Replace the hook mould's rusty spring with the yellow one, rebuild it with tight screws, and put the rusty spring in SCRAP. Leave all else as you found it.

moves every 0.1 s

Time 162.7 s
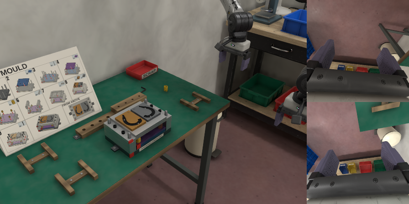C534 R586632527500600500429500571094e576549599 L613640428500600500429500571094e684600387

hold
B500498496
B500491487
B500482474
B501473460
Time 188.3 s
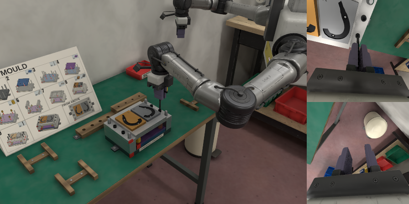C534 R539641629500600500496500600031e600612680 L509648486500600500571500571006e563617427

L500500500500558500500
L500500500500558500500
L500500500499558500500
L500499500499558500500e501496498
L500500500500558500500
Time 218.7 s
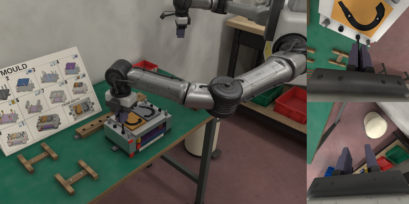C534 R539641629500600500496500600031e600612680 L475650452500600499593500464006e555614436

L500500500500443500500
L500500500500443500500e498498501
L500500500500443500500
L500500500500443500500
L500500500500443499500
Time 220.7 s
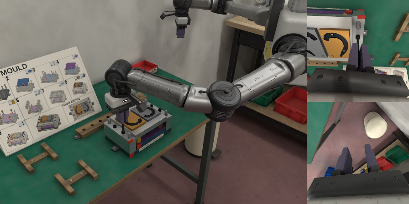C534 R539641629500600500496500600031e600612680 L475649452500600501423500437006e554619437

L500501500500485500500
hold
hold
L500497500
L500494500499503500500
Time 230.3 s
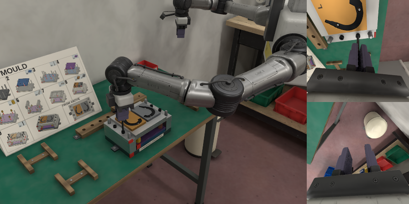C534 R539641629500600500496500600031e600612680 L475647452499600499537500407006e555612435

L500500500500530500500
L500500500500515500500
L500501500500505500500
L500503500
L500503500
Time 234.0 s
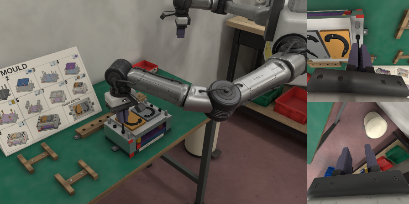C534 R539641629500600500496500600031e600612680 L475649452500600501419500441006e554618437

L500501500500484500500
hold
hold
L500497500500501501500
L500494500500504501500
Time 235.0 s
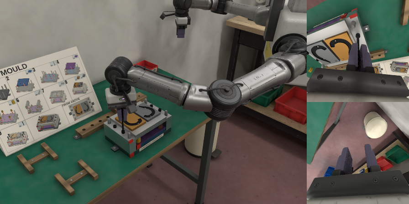C534 R539641629500600500496500600031e600612680 L475647452500600501401500486006e554617437

L500500500500558500500
L500500500500558500500
L500500500500558500500
L500500500500558500500e498493500
L500500500500558500500
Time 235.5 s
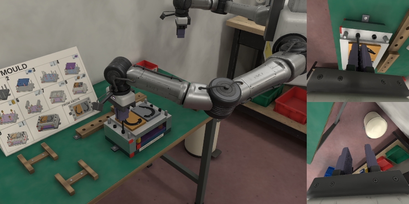C534 R539641629500600500496500600031e600612680 L475647453501600501443500582006e554615437

L500500500500558500500
L500500500500557500500
L500500500500558500500
L500500500500558500500
L500500500499558500500
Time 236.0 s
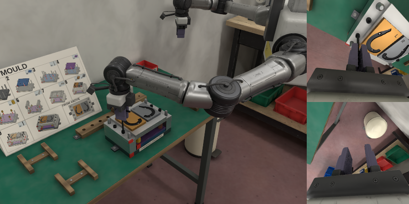C534 R539641629500600500496500600031e600612680 L475647452501600500547499588006e554614437

L500500500499558500500e502495498
L500500500500558500500
L500499500501558500500
L500500500500558500500
L500500500500558500500
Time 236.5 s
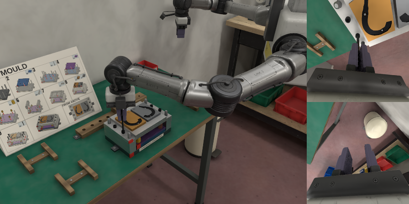C534 R539641629500600500496500600031e600612680 L475647452500600499600500498006e554613437

L500500500500558500500
L500500500500558500500e503496497
L500500500500558500500
L500500500500556500500
L500500500500545500500
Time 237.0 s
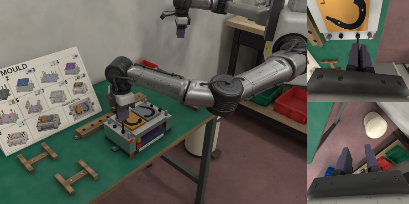C534 R539641629500600500496500600031e600612680 L475647452499600499545499411006e555612436

L500500500500530500500
L500501500501515500500
hold
L500502500500501500500
L500503500
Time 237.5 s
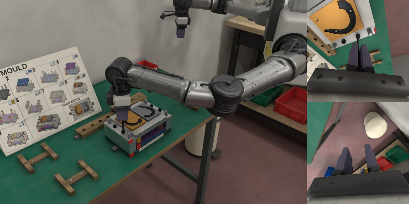C534 R539641629500600500496500600031e600612680 L475648452499600500517500402006e555613435

L500504500
L500505500
hold
hold
L500501500500486500500
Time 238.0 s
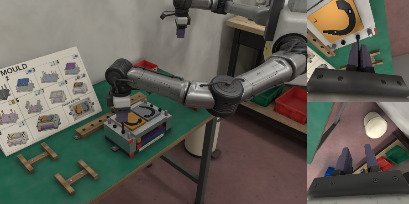C534 R539641629500600500496500600031e600612680 L475649452499600500517500402006e555613435

L500501500500470500500
L500501500500457500500e500498500
L500501500500447500500
L500501500500442500500
L500501500499441500500
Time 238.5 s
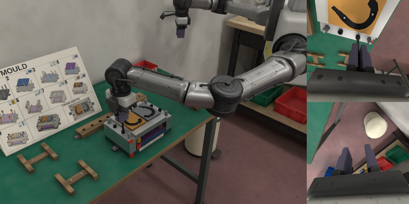C534 R539641629500600500496500600031e600612680 L475649452500600499584500446006e555613436

L500501500499441500500
L500501500500442500500e499499501
L500501500500442500500
L500501500500442500500
L500501500500442500500
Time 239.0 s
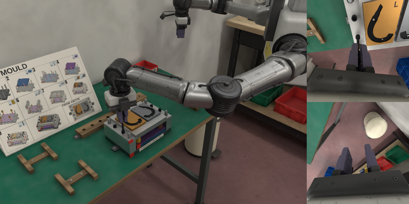C534 R539641629500600500496500600031e600612680 L475649452501600499586500552006e554614437

L500501500500442500500
L500501500500441500500
L500501500500441500500e500501500
L500501500500442500500
L500501500500442500500
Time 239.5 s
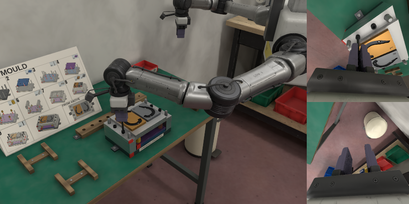C534 R539641629500600500496500600031e600612680 L475649452502600500492500600006e554615437

L500501500500442500500
L500501500500442500500
L500501500500441500500e502500498
L500501500500441500500
L500501500500442501500
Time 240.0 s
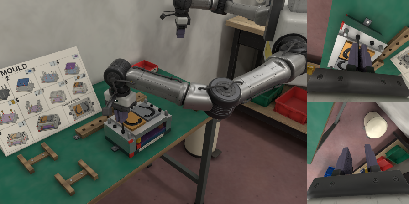C534 R539641629500600500496500600031e600612680 L475649452501600502407500537006e554616437

L501501500500442501500
L500501500500442500500
L500501500500444500500
L500501500500455500500e501501499
L500501500500469500500
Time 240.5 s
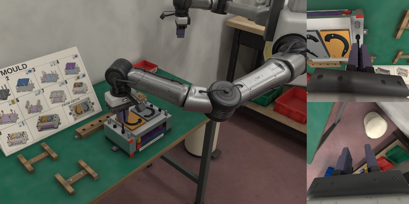C534 R539641629500600500496500600031e600612680 L475649452499600501419500441006e554618437

L500501500500485500500
hold
hold
L500497500
L500494500500504500500
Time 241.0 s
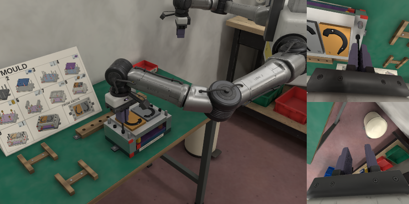C534 R539641629500600500496500600031e600612680 L475649452499600501428500430006e554618437

L500493500500516500500
L500496500500529500500
L500499500500542500500
L500500500500553500500
L500500501500557500500e499495500
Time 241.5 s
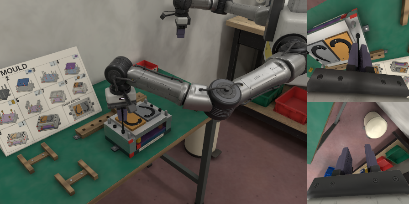C534 R539641629500600500496500600031e600612680 L475647452500600501401500486006e554617437

L500500500500558500500
L500500499500558500500
L500500500500558500500
L500500501500558500500
L500500500500558500500e501495499
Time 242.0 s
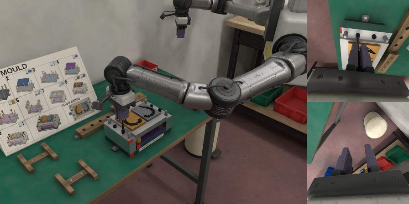C534 R539641629500600500496500600031e600612680 L475647452501600501443500582006e554616437

L500500500500558500500
L500499500500558500500
L500500500500558500500
L500500500500558500500
L500500500500558500500e501497499
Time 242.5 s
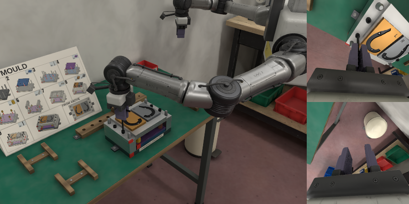C534 R539641629500600500496500600031e600612680 L475647453501600500547500588006e554614437

L500500500500558500500
L500500500500558501500
L500500500500558501500
L500500500500558500500e502496498
L500500500500558500500
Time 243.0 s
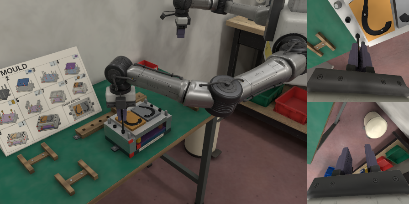C534 R539641629500600500496500600031e600612680 L475647453500600499600500498006e554613436

L500499500500558500500
L500500500500558500500
L500500500500558500500
L500500500500556500500e502496498
L500500500500545500500
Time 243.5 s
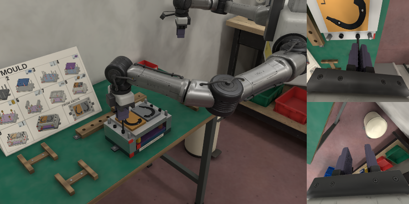C534 R539641629500600500496500600031e600612680 L475647453500600500544500410006e555612436

L500500500500530501500
L500501500500515500500
L500502500500505500500
L500502500
L500503500
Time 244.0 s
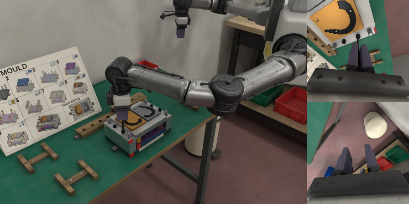C534 R539641629500600500496500600031e600612680 L475647453499600500517500401006e555612435

L500504499
L500505500
hold
L500505500
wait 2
L500502499
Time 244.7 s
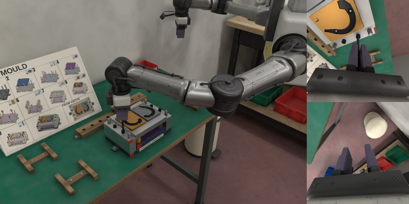C534 R539641629500600500496500600031e600612680 L475647453499600500517500401006e555612435

L500499499
hold
hold
L500501500
L500503500
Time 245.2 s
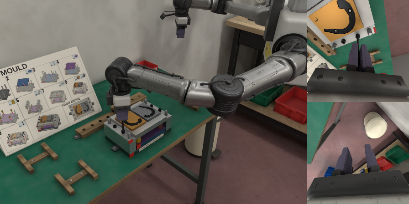C534 R539641629500600500496500600031e600612680 L475648452499600500517500402006e555612435

L500504500
L500503500
L500502500
hold
hold
L500501500500487500500
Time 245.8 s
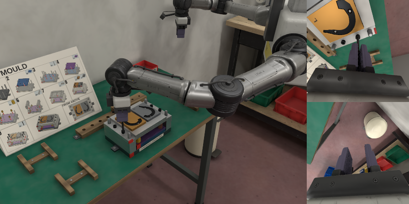C534 R539641629500600500496500600031e600612680 L475649452499600500517500402006e555613435

L500501500500472500500
L500501500500459500500
L500501501500450500500
L500501501500446500500e499500501
L500501501500445500500
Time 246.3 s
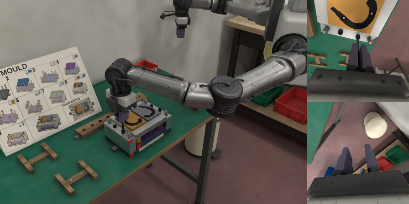C534 R539641629500600500496500600031e600612680 L475649452499600499582500443006e555613436

L500501500500444500500
L500501501500444500500
L500501501500445500500e500501501
L500501500500445500500
L500501500501444500500
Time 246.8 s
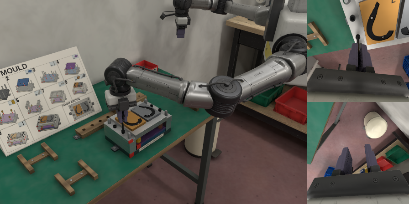C534 R539641629500600500496500600031e600612680 L475649452501600499590500543006e554614437

L500501500500444500500
L500501500500445500500e500499500
L500501500500445500500
L500501500500445500500
L500501500500444500500
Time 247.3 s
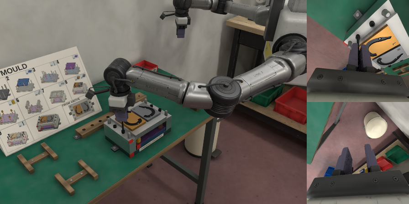C534 R539641629500600500496500600031e600612680 L475648452502600500507500600006e554615437

L500501500500444501500
L500501500500445501500
L500501500500445500500e501500499
L500501500500444500500
L500501500500444500500
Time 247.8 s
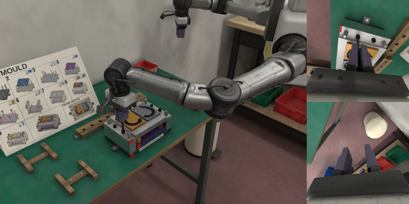C534 R539641629500600500496500600031e600612680 L475648452501600501416500555006e554616437

L500501500500444500500
L500501500500444500500
L500501500500447500500e501501499
L500501500500458500500
L501501500500471500500
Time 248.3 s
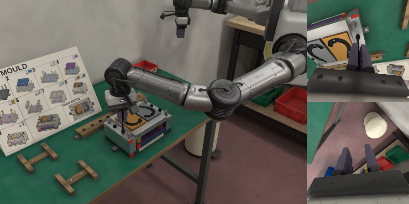C534 R539641629500600500496500600031e600612680 L475648452500600501407500462006e554617437

L501501500500485500500
hold
hold
L500497500
L500492500500503500500
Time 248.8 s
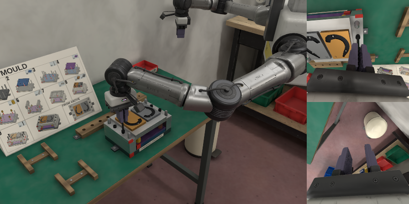C534 R539641629500600500496500600031e600612680 L475648452500600501413500450006e554617437

L500488500500513500500
L500488500500526500500
L500491500500540500500
L500495501500549500500
L499498501500553500500
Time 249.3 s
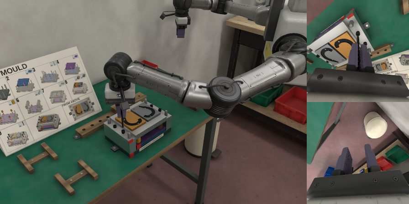C534 R539641629500600500496500600031e600612680 L475643452500600501400500505006e554615438

L498499501500555500500e498494502
L498500502500555500500
L497499503500554500500
L497499504500554500500
L496499504500554500500
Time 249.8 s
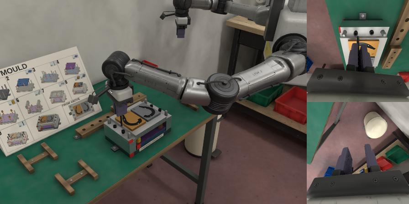C534 R539641629500600500496500600031e600612680 L474643454501600501453500588006e552613439

L496499504500554500500e497493504
L496499504500554500500
L495499504500554500500
L495500505500554500500
L495500505500555500500
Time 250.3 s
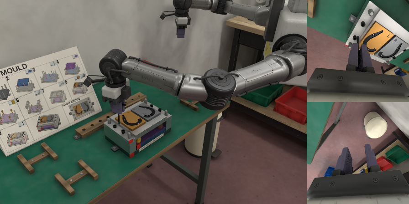C534 R539641629500600500496500600031e600612680 L472642456501600499552500586006e550611443

L495500505500554500500
L495500505500554501500
L495500505500554501500e498495503
L496500504500554500500
L496500504500555500500
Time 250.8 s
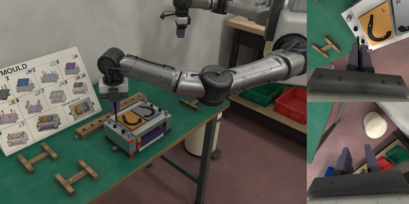C534 R539641629500600500496500600031e600612680 L469642459500600499600500500006e548609445

L496502504500555500500
L497501504500554500500
L497501503500554500500
L497500502500552500500
L498500501500541500500e500496500
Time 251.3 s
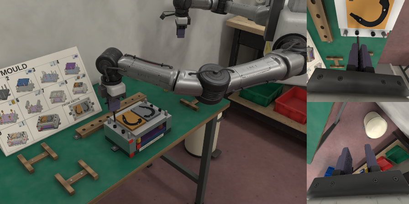C534 R539641629500600500496500600031e600612680 L467643461499600499552500415006e547609448

L499500501500528501500
L500500500500515501500
L500500500500505500500
hold
hold
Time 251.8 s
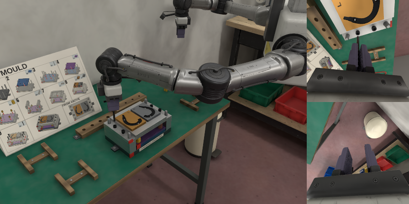C534 R539641629500600500496500600031e600612680 L467643461499600500527500404006e547609447

L500503500500501500500
L500507500500503500500
L500510500
L500509500
L500507500
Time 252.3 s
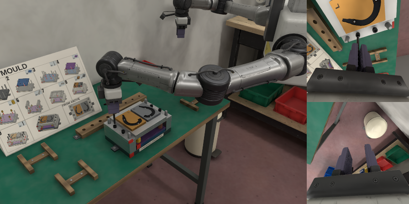C534 R539641629500600500496500600031e600612680 L467647461499600500525500403006e547610447

L500505500
L500504500
L500504500
L500504500
L500504500
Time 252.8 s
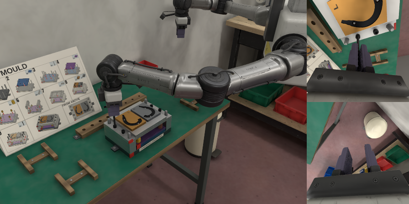C534 R539641629500600500496500600031e600612680 L467649461498600500525500403006e548612447

hold
hold
L500500500500486500500
L500500500500471500500
L500500500500458500500
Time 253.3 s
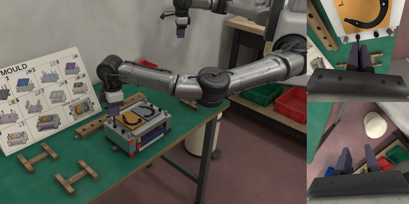C534 R539641629500600500496500600031e600612680 L467650461499600499545500410006e547612447

L500500500500447500500
L500500500500442500500e498499502
L500500500500442500500
L500500500500443500500
L500500500500442500500
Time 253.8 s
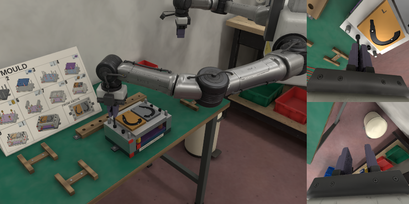C534 R539641629500600500496500600031e600612680 L467650461500600499600500495006e547613448

L500500500500442500500
L500500500500442500500e498499502
L500500500500442500500
L500500500500442500500
L500500500500442500500
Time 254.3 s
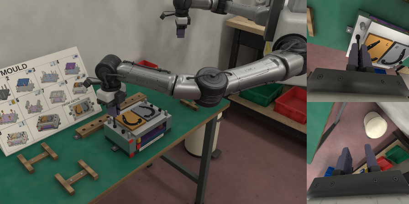C534 R539641629500600500496500600031e600612680 L467650461501600499550500586006e546613449

L500500500500442500500
L500500500500442500500e500500500
L500500500501442500500
L500500500501442500500
L500500500500442500500
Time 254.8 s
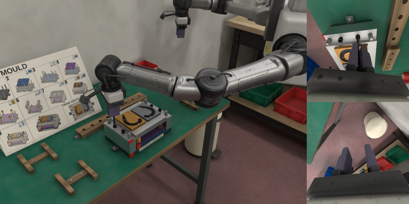C534 R539641629500600500496500600031e600612680 L467649461501600501445500584006e546615450

L500500500500442500500e500500498
L500500500500442500500
L500500500500442500500
L500500500500442500500
L500500500500442500500
